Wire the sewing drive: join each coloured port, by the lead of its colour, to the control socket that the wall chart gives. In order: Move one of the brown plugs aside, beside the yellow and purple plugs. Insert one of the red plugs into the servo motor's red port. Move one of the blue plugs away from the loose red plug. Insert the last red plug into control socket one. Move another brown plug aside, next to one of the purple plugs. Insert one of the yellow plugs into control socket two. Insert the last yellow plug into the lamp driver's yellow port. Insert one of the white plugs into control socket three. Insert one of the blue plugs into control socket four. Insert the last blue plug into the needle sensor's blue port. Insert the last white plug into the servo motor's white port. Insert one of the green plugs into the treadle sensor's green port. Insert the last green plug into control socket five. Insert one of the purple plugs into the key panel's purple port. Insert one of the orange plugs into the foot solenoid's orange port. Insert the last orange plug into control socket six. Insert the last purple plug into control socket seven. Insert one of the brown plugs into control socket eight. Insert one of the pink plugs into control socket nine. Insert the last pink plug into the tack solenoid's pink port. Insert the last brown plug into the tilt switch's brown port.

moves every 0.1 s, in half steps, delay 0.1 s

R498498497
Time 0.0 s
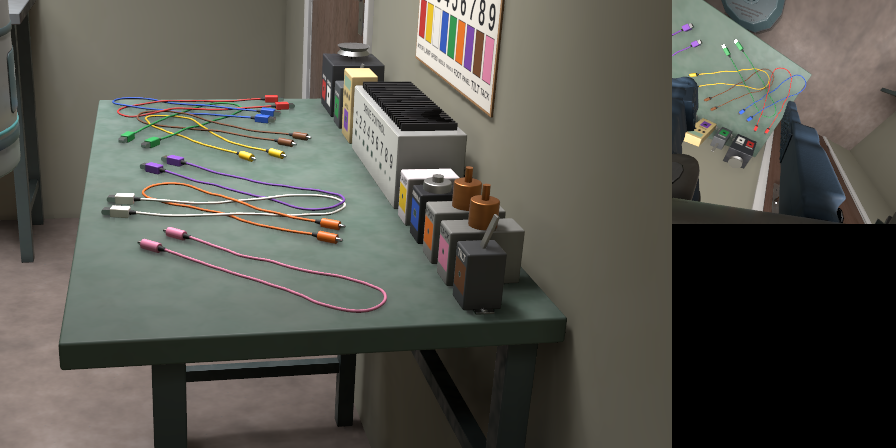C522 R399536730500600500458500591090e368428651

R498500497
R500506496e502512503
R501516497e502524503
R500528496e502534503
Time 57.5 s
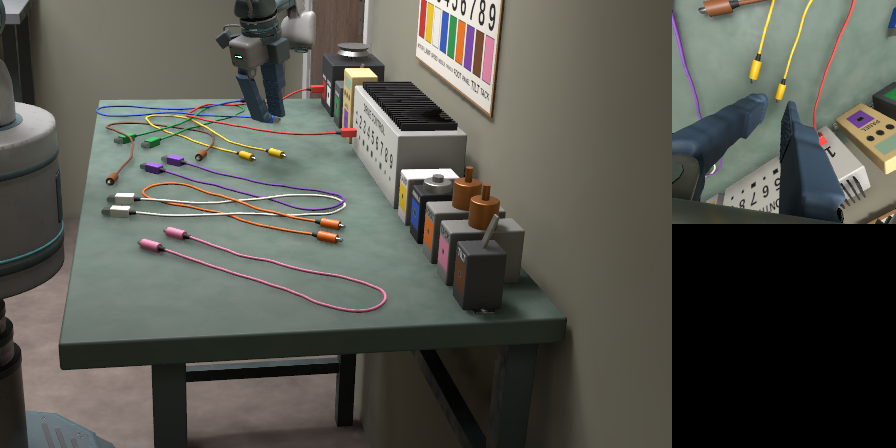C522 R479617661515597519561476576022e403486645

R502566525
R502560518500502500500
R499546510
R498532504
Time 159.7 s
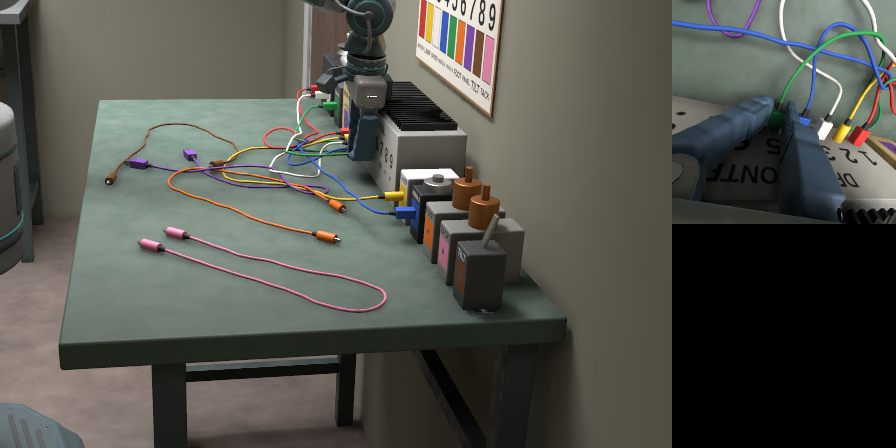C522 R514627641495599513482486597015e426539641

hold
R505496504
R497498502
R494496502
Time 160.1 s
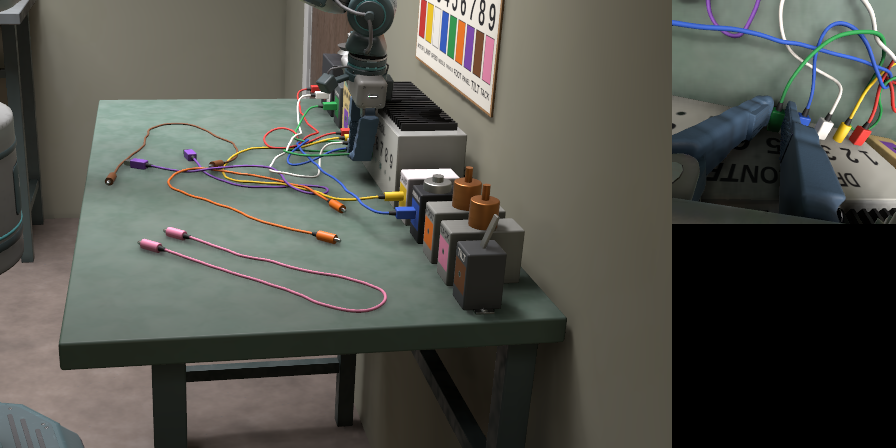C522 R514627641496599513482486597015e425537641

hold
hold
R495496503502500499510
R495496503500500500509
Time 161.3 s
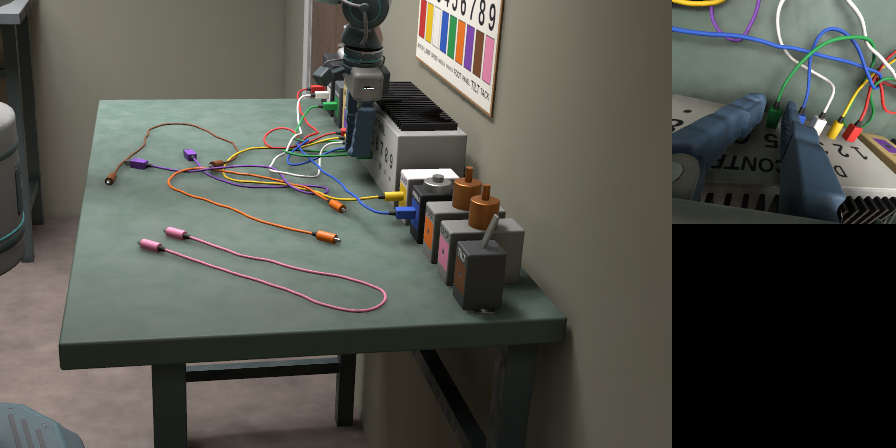C522 R512621642497599513481486597024e421529641

R431460497500480500500
R416474507498460501500
R408484516498442501500
R404492521498430501500
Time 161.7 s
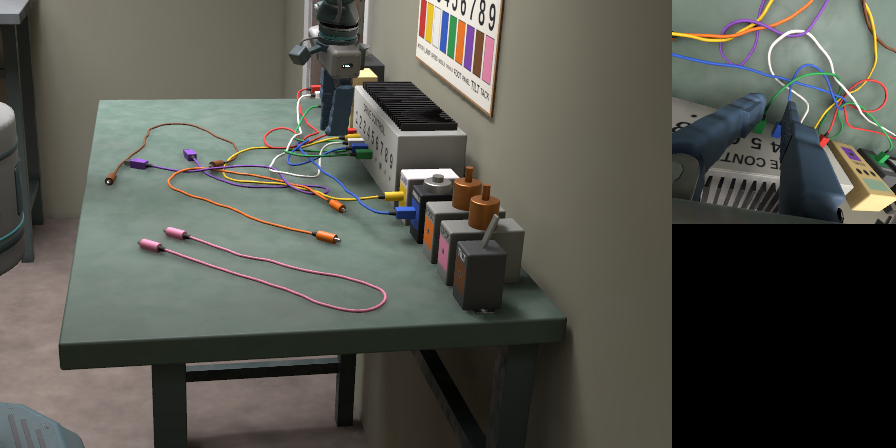C522 R498614642495599512461487591024e412512642

R403494523500426500500
R403494523500424500500
R404494521498422501500
R405494523498422501500
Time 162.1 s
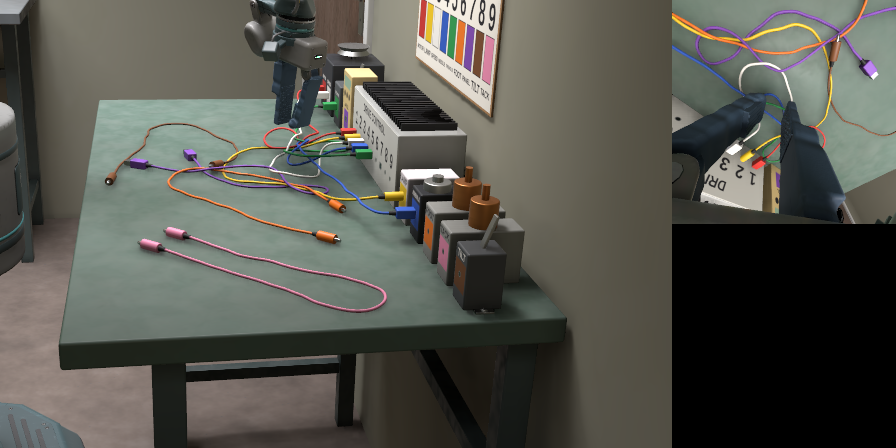C522 R478613646490599508420487558024e401499646

R405494523498424501500
R405494523500424500500
R405494523500424500500
R409494521500426500500
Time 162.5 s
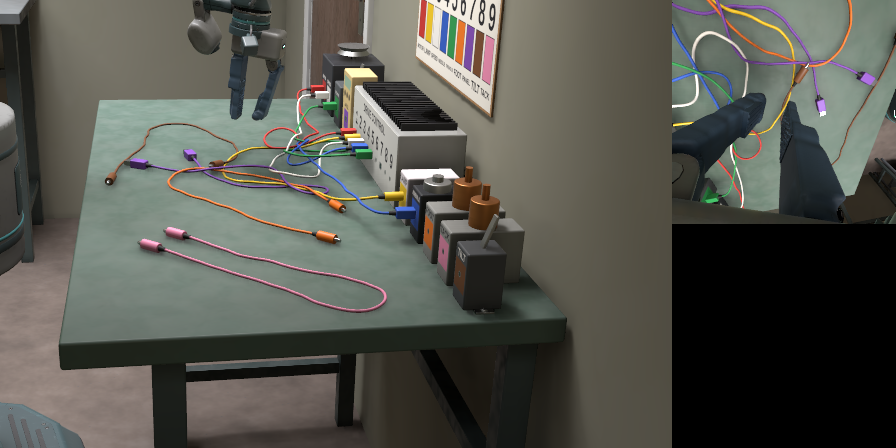C522 R459613650488599501401488506024e388489650

R416494521500432500500
R436494515498448501500
R457496511499466503500
R479498504501482502500
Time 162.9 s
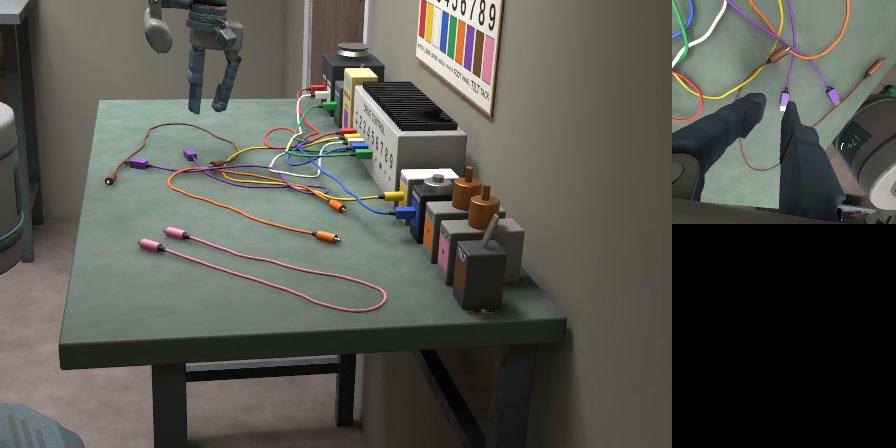C522 R443612654490599495408488464024e379484653

hold
hold
R498498501
hold
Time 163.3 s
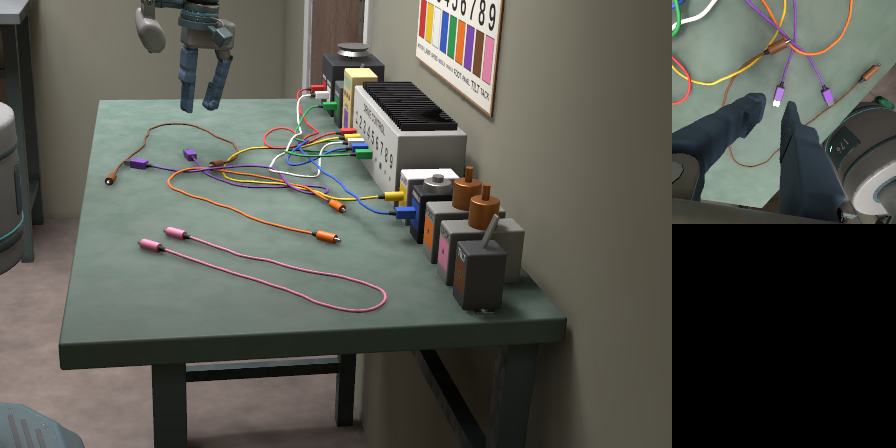C522 R442612654489599495410488459024e379483653

hold
R496510498
R493526497
R491548494
R490564492
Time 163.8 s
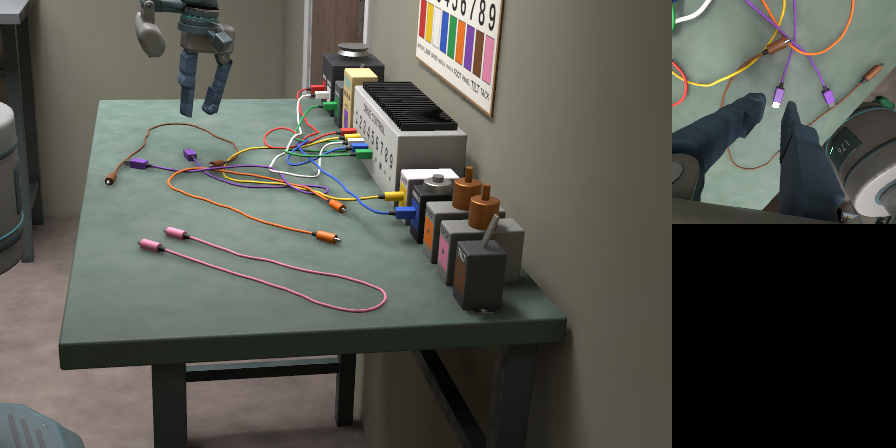C522 R441616654489599495410488459024e382485653

R492570491
R491562494498498501500
R493546497
R497532499499500498500
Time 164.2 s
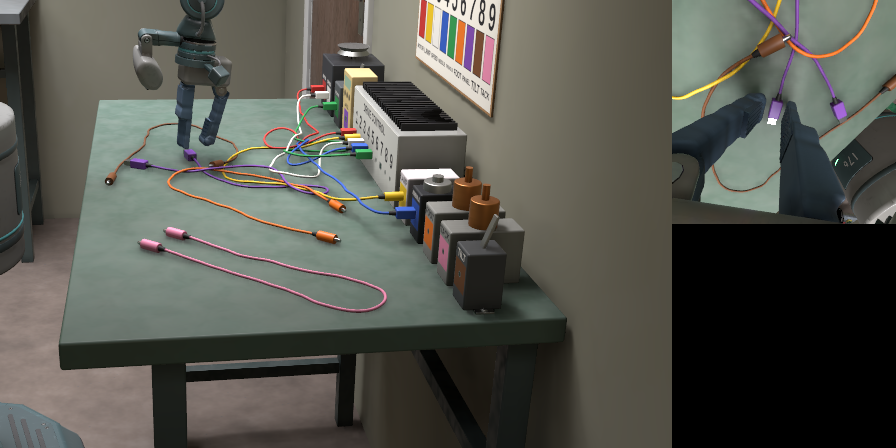C522 R440630652488599495410487458024e390491653

R500518500
R498508501
hold
R498500501500500500476
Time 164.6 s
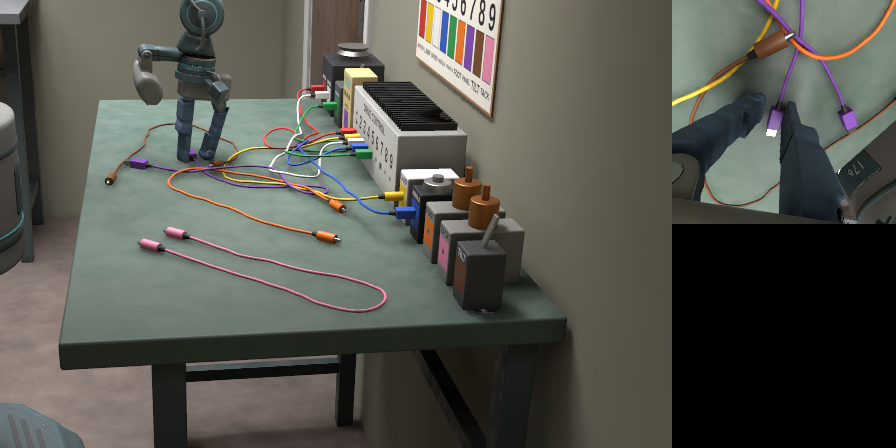C522 R440634652489599495410488459024e392492653

hold
hold
hold
hold
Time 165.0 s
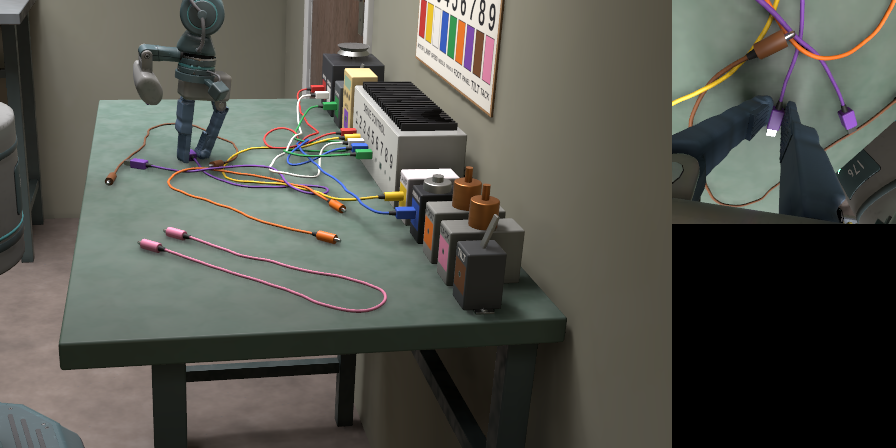C522 R440634652489599495410487459015e392492653

hold
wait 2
R498488501
R498474501
R499450503
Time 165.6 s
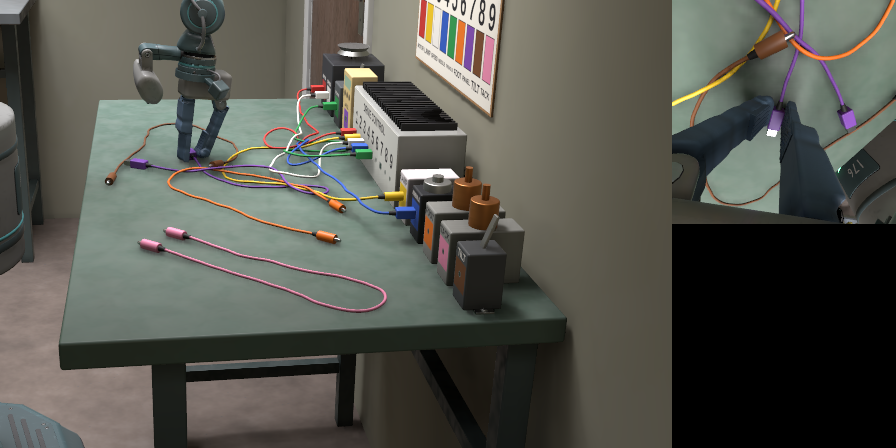C522 R440632652489599495410488459015e391491653

R502436506500506500500
R515436516500520500500
R531450530500534500500
R550470544501550502500
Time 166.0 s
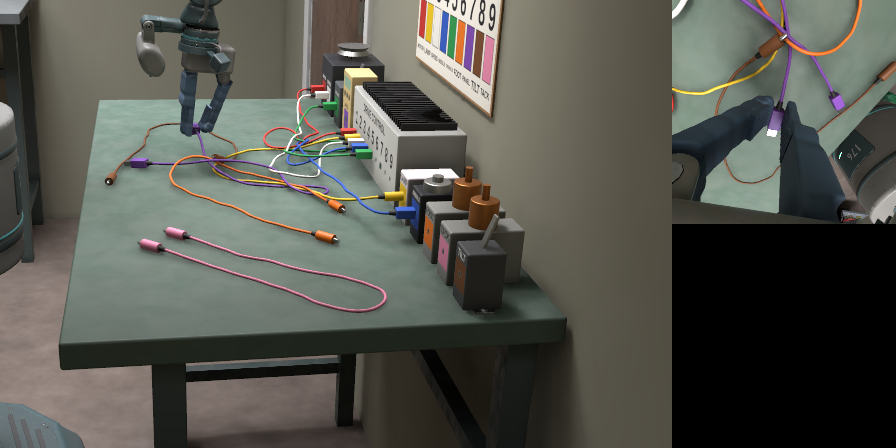C522 R443621654489599496406488468015e385487653

R560484552501564502500
R565492556500570500500
R566492557502570499500
R567492559502572499500
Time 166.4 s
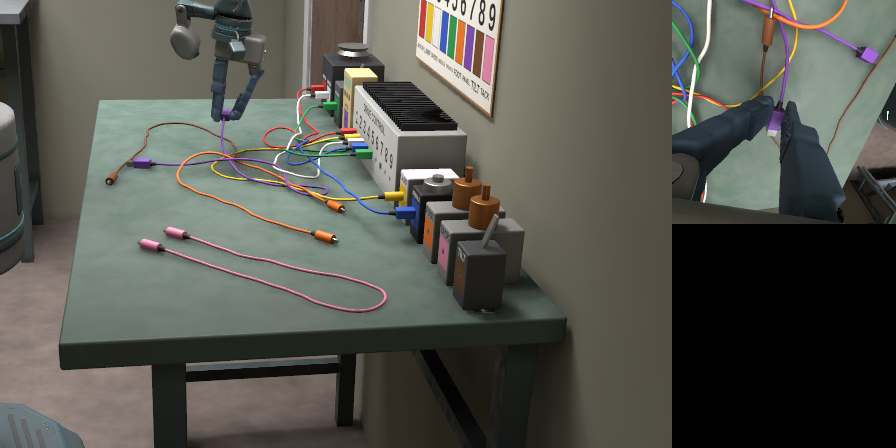C522 R456618665487599501402487512015e391491656

R569492558502572499500
R569492558502572499500
R567492556502572499500
R569490558502572499500
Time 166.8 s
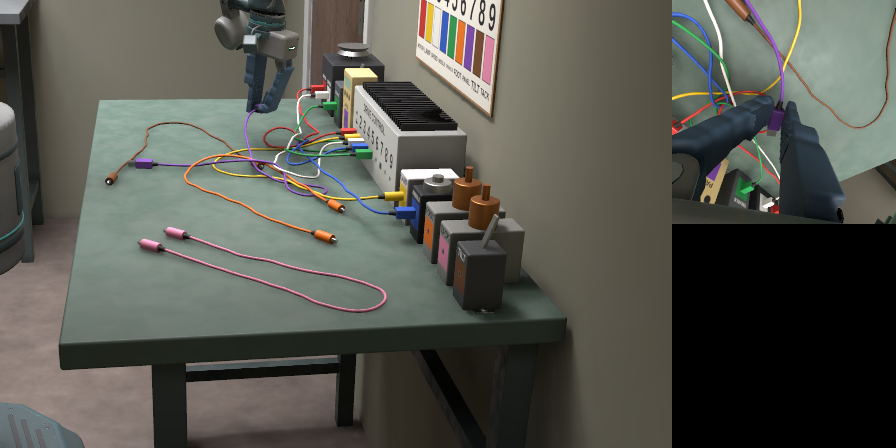C522 R470617677489599508421486560015e398498660

R569492558502570499500
R567494556502570499500
R565498553502566499500
R563512545501552497500
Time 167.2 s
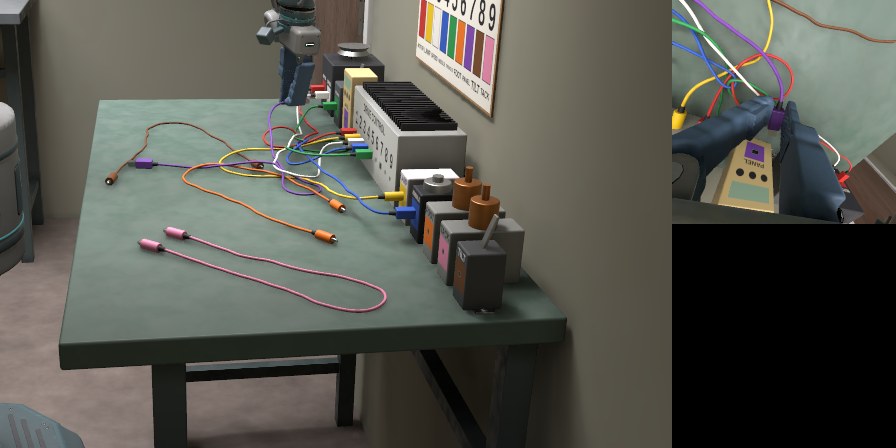C522 R487616691494599513466486593015e407508665

R556528535501536497500
R543538522502520499500
R532538513502508499500
R519528504
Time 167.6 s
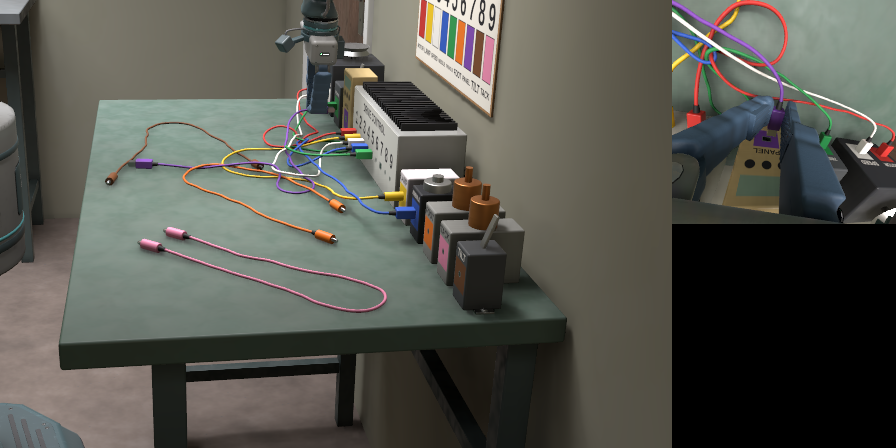C522 R497623696497599514483486597015e414519668

R508514502499500498500
R501502502
hold
hold
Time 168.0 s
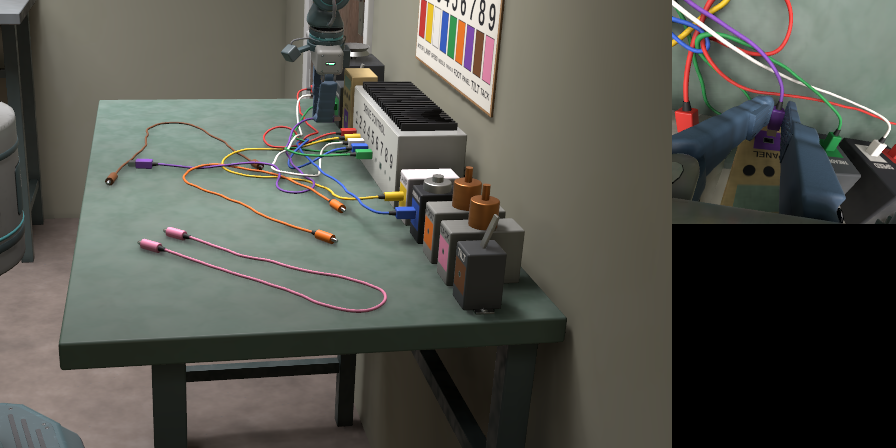C522 R499626696498599514483486598015e415521669

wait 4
R503498501
R510498501502502499500
R513498501
R514496503
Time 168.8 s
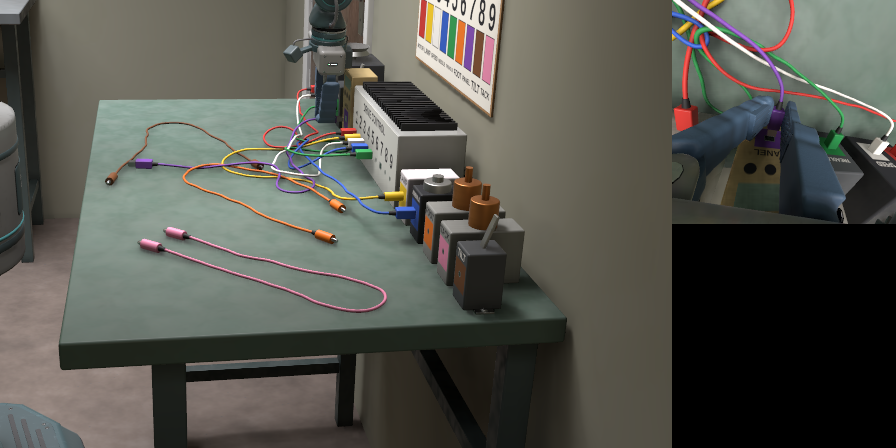C522 R501626697498599514484486598015e416522669

R512498504
R514498503
R514496503
R519496504
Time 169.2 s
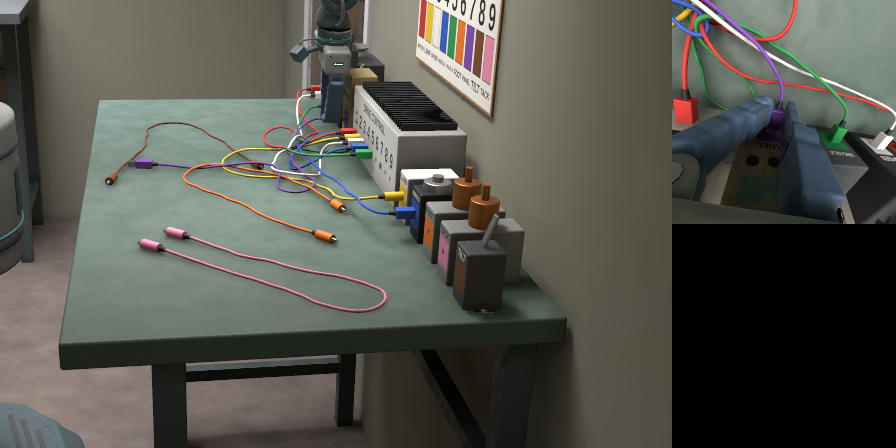C522 R503626697497599514484486598015e418526669

R522496505
R525496505
hold
hold
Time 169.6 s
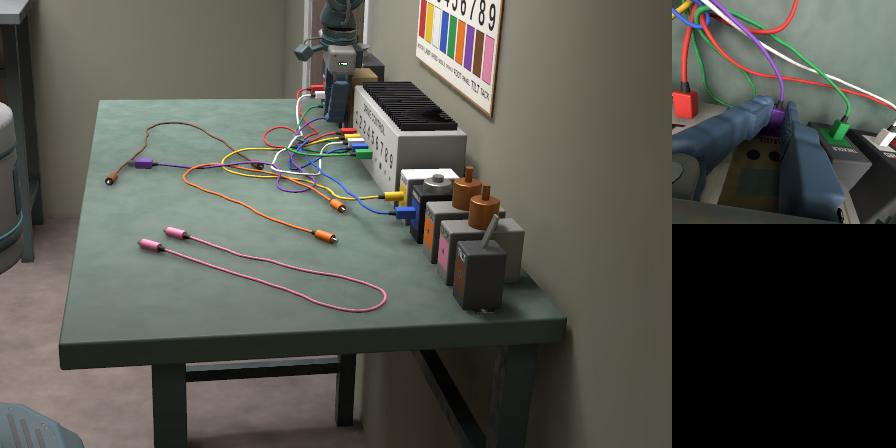C522 R504626697496599514484486598015e420529670

R506498501
R494500499
hold
R493498500
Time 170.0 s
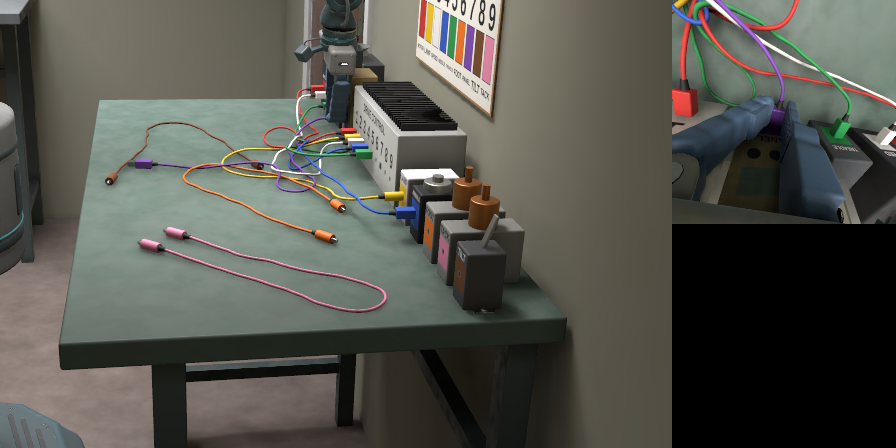C522 R505626697498599514484486598015e419527669

hold
hold
R494498499501500502510
R494498499501500502507
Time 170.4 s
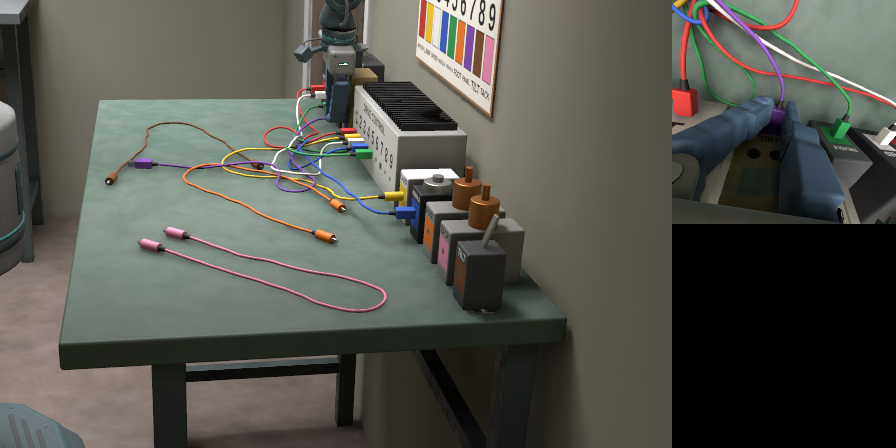C522 R505626697498599515483485598015e419526669

hold
hold
hold
hold
R494492499
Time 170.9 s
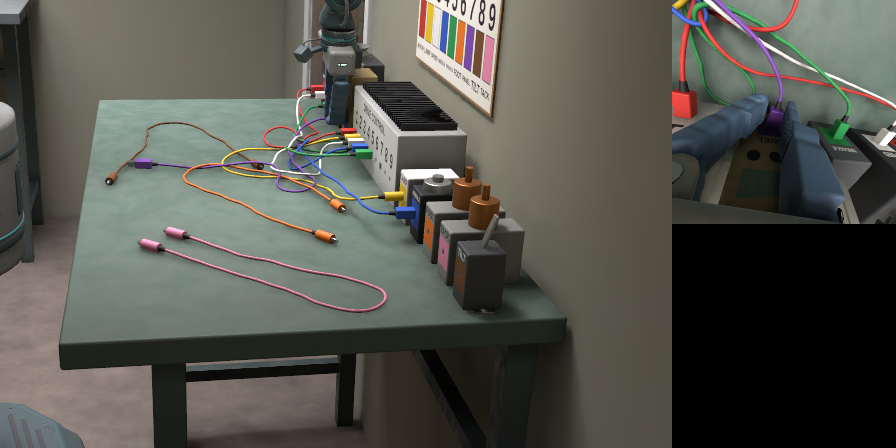C522 R504626697498599515484485597022e419526669

R490482499
R487468499
R486458500
R476454496500502500500
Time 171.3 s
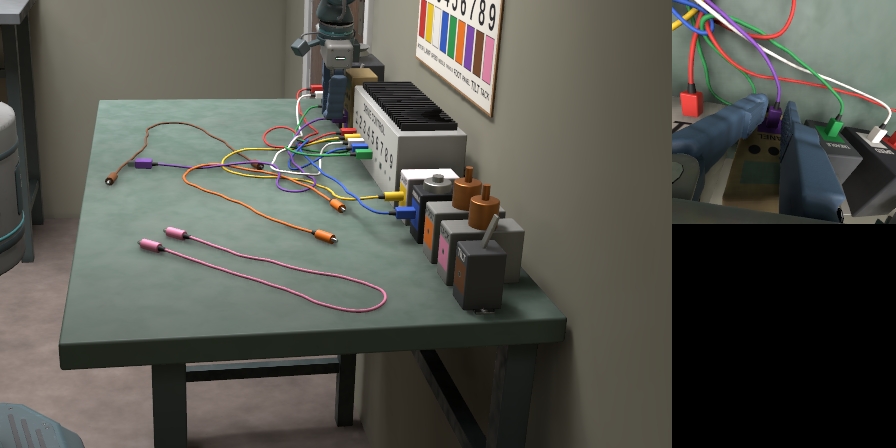C522 R503622697498599515484485598022e417524669

R463458491500506500500
R455464479500516500500
R456476469503532501500
R461486458503548501500
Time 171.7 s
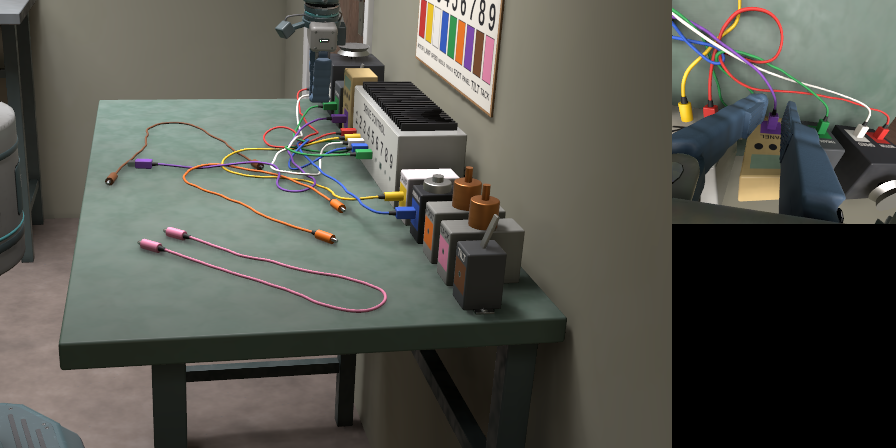C522 R495614693500599516496484599022e409510666

R470492450504562500500
R475494447504568500500
R477496446504570500500
R477498446504570500500
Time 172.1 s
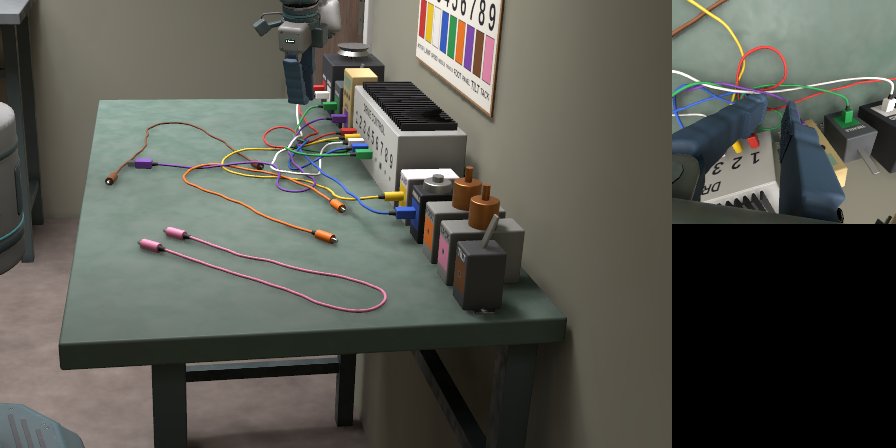C522 R489613682508598517541481589022e402501660

R475496447505568497500
R476496449504566495500
R477494450502562496500
R483496459501552497500
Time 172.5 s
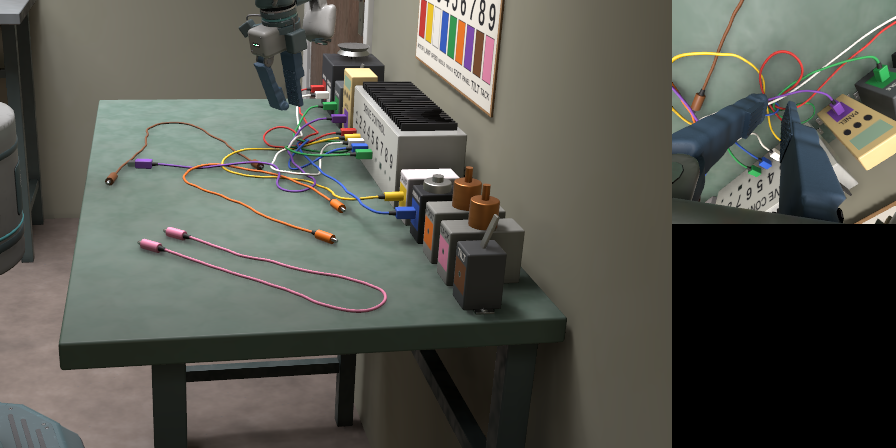C522 R485613671518597514577477559022e395495655

R488498470501538497500
R492498484500522500500
hold
hold
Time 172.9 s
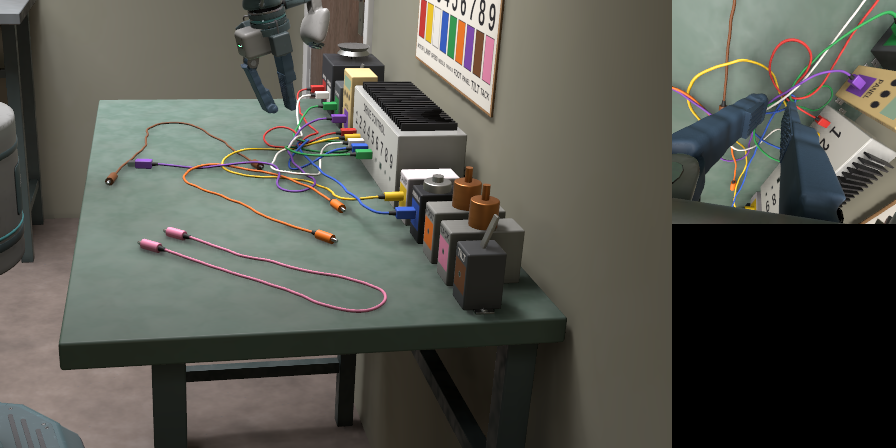C522 R484613667521597511587476543022e393493654

hold
hold
B499494500
B497483500
B495470500
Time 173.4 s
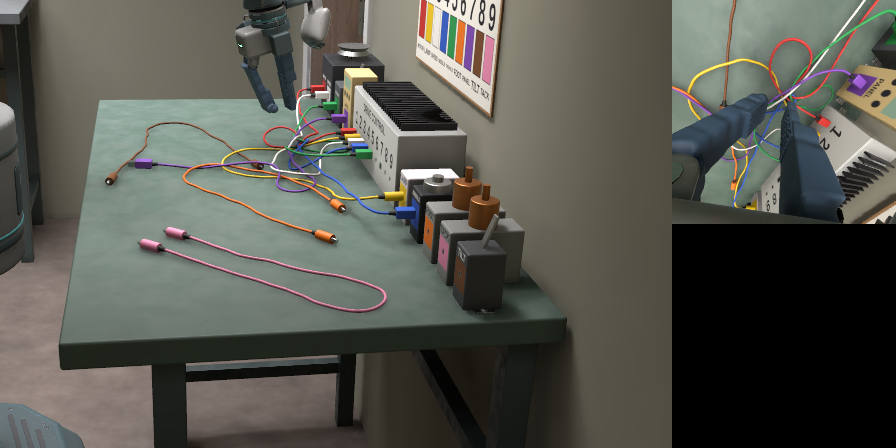C522 R484613666521597511587476544022e393493654

B494460500
B492450500
B491442500
B490437501
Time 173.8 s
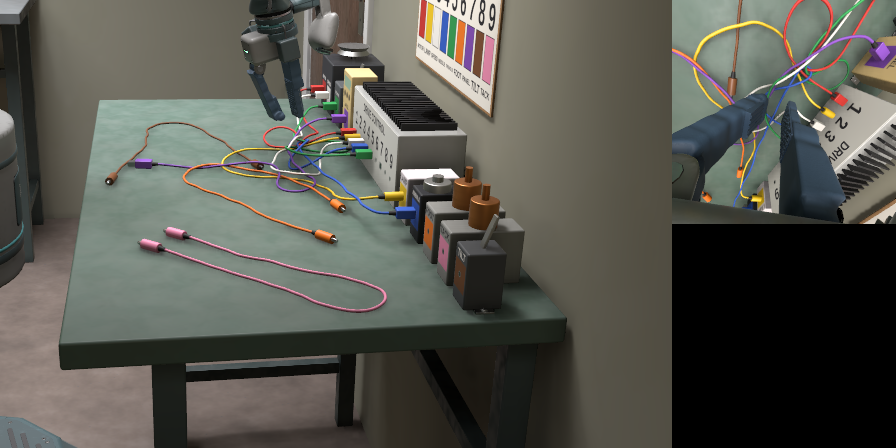C522 R489613648521597511587476544022e399493632

B490434501
B489433500
B489435500
B490440500
